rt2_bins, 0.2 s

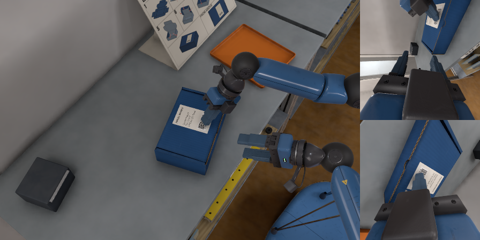R 565 173 887, 19 46 -86, 33 80 50, 0. L 399 212 973, 88 37 -31, -29 -12 -95, 60. Base. Camera 205 636 1818, 38 -37 -85, -74 -67 -4

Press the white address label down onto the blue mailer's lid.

0 128 128 126 128 128 128 251 128 128 128 128 128 128 93 128 128 128
